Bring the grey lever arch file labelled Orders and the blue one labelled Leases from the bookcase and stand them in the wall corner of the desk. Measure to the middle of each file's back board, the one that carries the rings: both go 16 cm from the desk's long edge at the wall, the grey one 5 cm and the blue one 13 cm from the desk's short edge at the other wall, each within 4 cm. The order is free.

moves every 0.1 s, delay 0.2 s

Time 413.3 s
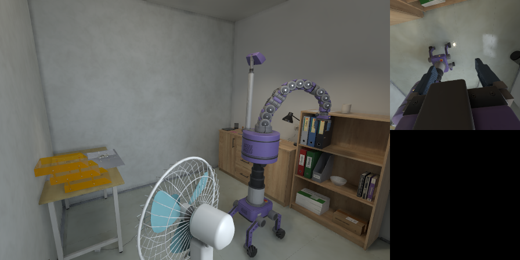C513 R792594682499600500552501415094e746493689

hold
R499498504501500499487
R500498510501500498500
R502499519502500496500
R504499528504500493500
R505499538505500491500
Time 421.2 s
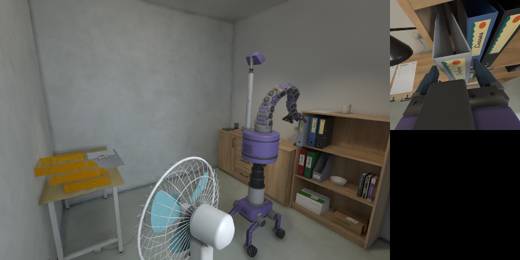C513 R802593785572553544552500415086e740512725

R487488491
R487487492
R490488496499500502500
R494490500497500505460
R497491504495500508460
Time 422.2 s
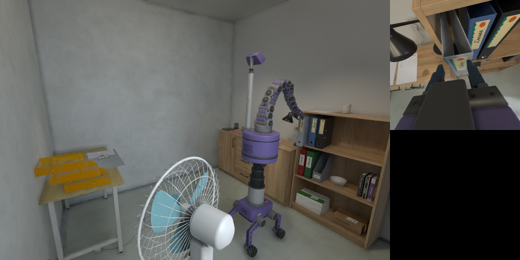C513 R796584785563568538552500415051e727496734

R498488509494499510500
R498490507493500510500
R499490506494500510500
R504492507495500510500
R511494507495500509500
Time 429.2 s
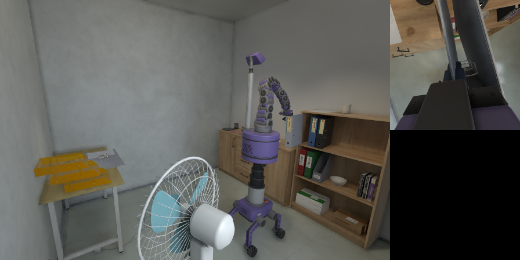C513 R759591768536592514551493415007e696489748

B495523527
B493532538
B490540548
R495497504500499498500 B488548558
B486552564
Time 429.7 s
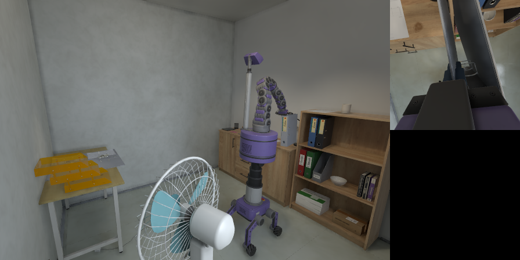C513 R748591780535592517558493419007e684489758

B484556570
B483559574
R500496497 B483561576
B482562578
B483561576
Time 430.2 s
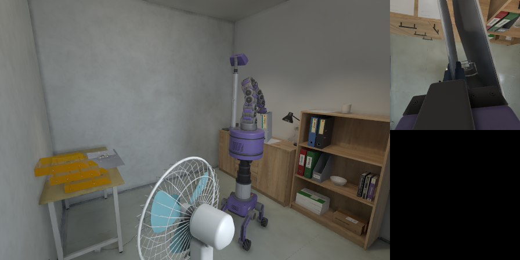C513 R699591821530592525577493436007e644489783

B483559574
B485555569
B486550562
B488545555
B490538546
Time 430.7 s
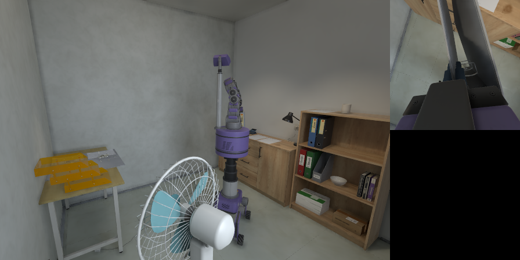C513 R634591849522592533591492460007e595488797

B493530537
B495520526
B498511514
B501505506
B504506509
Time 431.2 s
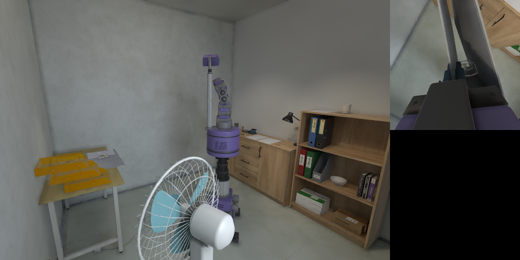C513 R595591857516592536597492476007e566488799

B509513519
B514523531
B518532542
B522538552
B525543560
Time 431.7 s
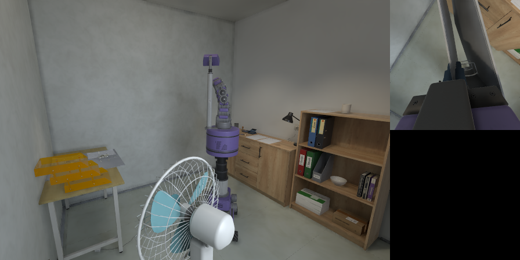C513 R585591862513592537598493482007e555489803

B528547568
B530550572
B531553576
B531554578
B530554577
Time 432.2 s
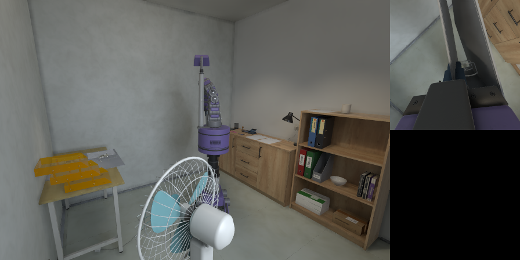C513 R531591879505592539600493505007e517489814

B530553575
B529551572
B528547567
B525543561
B522537552
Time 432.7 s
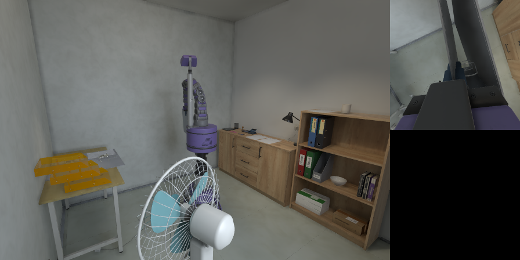C513 R465591882493592539594493534007e471488817

B518530543
B514522533
B509515522
B505507510
B504502506
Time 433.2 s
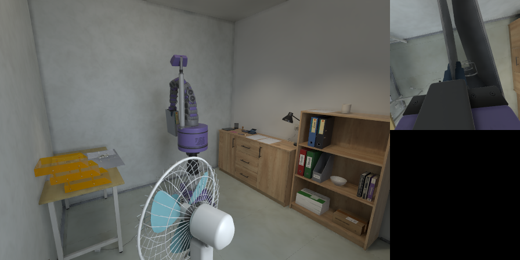C513 R421591874487592537586492550007e442488812

B510502512
B519504523
B528507535
B536510545
B544513554
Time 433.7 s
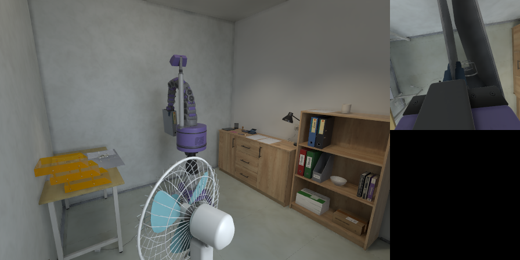C513 R413591874484592536583493555007e434488813

B550514563
B554515569
B558515573
B561516576
B561517577
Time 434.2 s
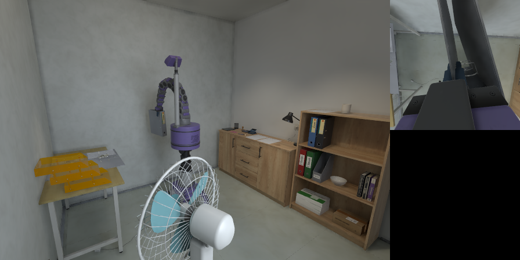C513 R373591871477592532569493572007e407489814

B562518578
B560517576
B556516570
B552514566
B547512560
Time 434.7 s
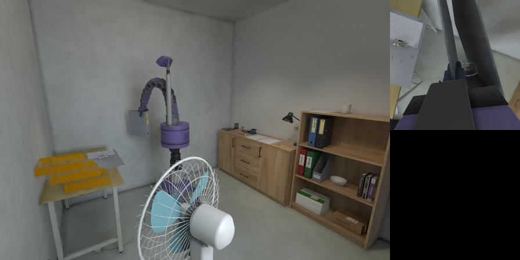C513 R321591854469592524546493589007e371488810

B540510550
B533509541
B524506531
B515504520
B507501509
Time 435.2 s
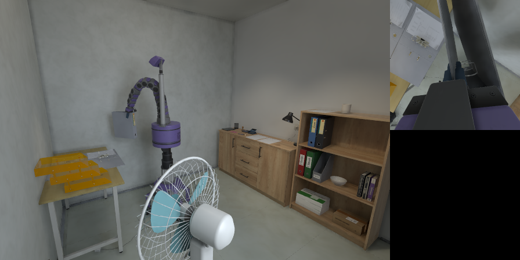C513 R289591832465592517526493596007e346488800

B505498506
B510493513
B518488526
B526483538
B534479548
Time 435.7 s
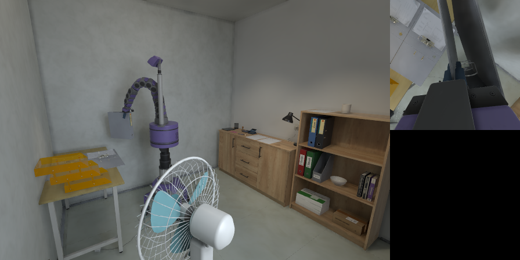C513 R283590826464592515521493597007e341488799

B541476556
B546474563
B551472570
B555470575
B555469576
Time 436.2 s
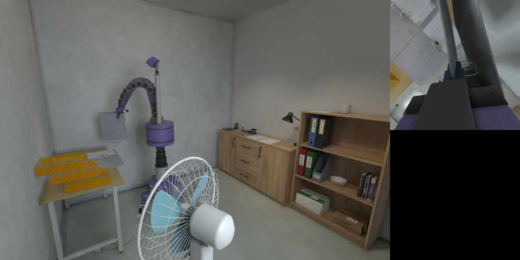C513 R264591819462592508502493600007e327488802

B556469577
B556469577
B554470574
B550471569
B546474563
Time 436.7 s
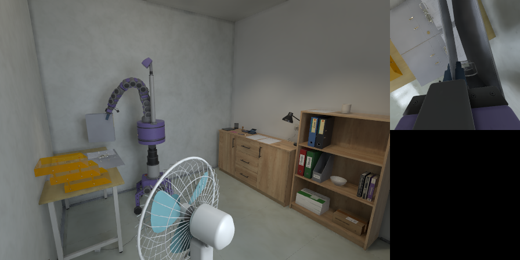C513 R240591798461592496473493596007e305488799

B541476557
B534480548
B526484537
B519488526
B510493515
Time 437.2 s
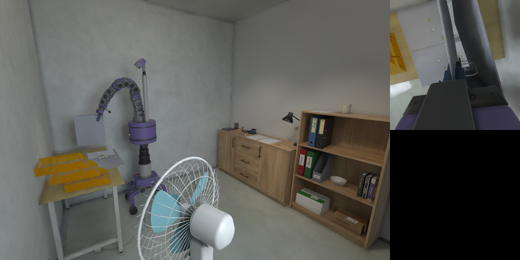C513 R225591777463592487452493587007e289488793

hold
hold
hold
hold
hold
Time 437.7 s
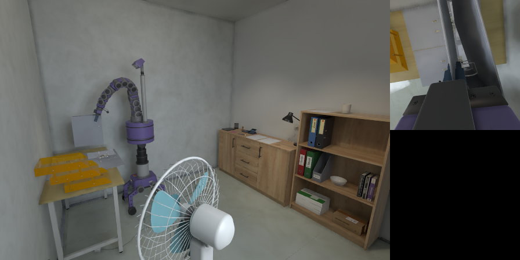C513 R223591772464592485447493585007e286488791

hold
R498498504
R494499506
R488500510
R483500513500501501500
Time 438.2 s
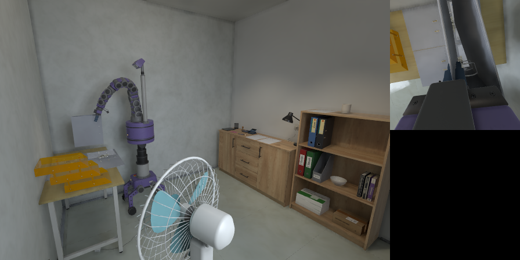C513 R223591772464592485448493585007e285488792

R476502518499502501500
R470504521
R465506526499502501500
R461506529499502500500
R458506530499502500500
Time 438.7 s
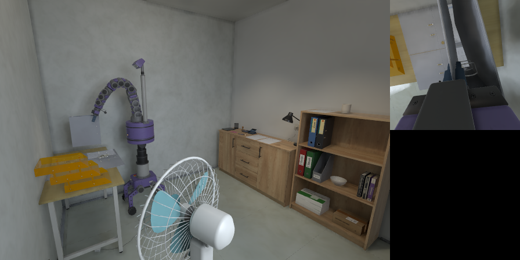C513 R211593779463592485449494585007e272489798

R457507531500503501500
R457507531500503502500
R457506530499502502500
R456506530499502501500
R457507530499502501500
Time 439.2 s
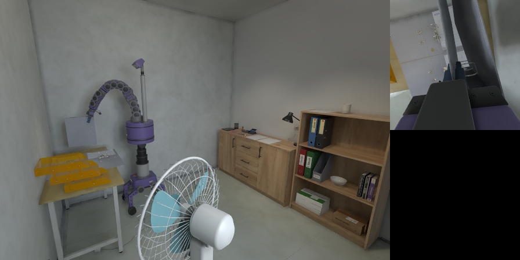C513 R189598794465592486452495588007e250494809

R457507529499502501500
R457507529499502501500
R457508528499502502500
R459508524499502502500
R463510520
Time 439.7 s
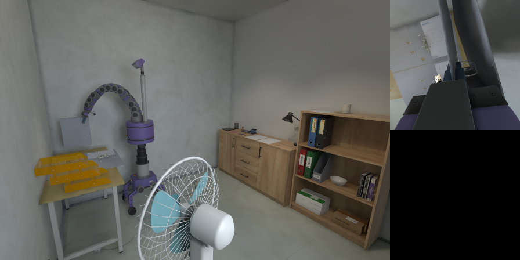C513 R164604810466593485455498589007e229504823

R466511516500502502500
R468514512
R468514510499501502500
R469516508499501501500
R469515507
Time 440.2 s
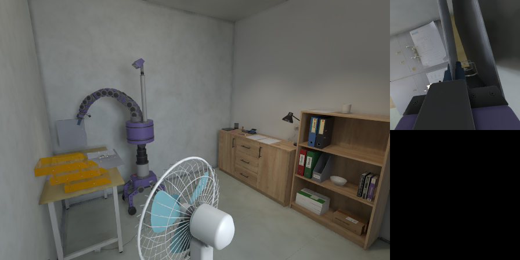C513 R143611821465593485457499590007e214517834

R471514505499501502500e478539514
R476514504499501502500e481538513
R483511503e485530508
R489510501e488524504
R495512499e491521502
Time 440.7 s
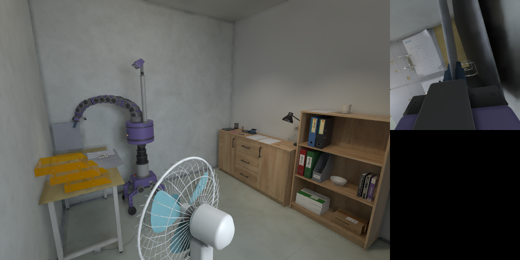C513 R126621826466593485459500591007e202536842

R498511499e493517502
R500508499e495512501
R502505500e496509501
Re497506501
R502498500
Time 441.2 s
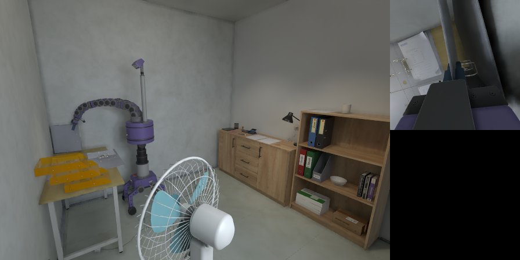C513 R122629827465593484459500591007e199545843

hold
hold
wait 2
R503496499
R503496498
hold
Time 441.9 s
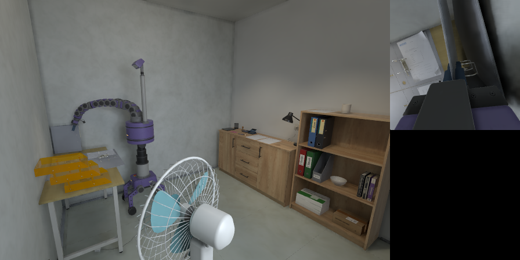C513 R122630827466593484459500591007e198546843

hold
hold
R502497500
R502499499500501501500
R502501499
R501502499
